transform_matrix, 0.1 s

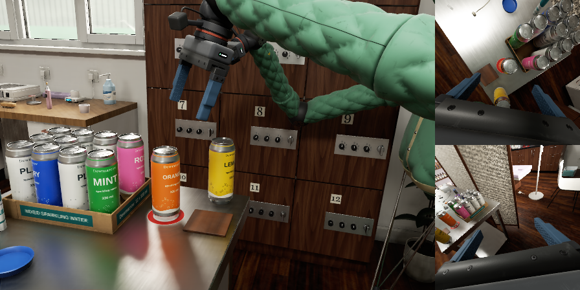R 828 -10 276, 65 62 -44, 70 -71 2, 110. L 699 526 238, 29 13 -95, 72 -68 12, 110. Camera 472 1137 361, 25 -92 -30, -96 -27 3
right matrix: 0.302 0.700 0.647 0.828 0.322 -0.714 0.621 -0.010 0.897 0.021 -0.441 0.276; gripper: 0.110
left matrix: 0.628 0.723 0.289 0.699 0.721 -0.680 0.135 0.526 0.294 0.124 -0.948 0.238; gripper: 0.110

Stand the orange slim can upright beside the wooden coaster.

right matrix: 0.303 0.700 0.646 0.828 0.323 -0.713 0.622 -0.010 0.897 0.020 -0.442 0.275
left matrix: 0.598 0.710 0.372 0.688 0.709 -0.685 0.168 0.520 0.374 0.163 -0.913 0.250
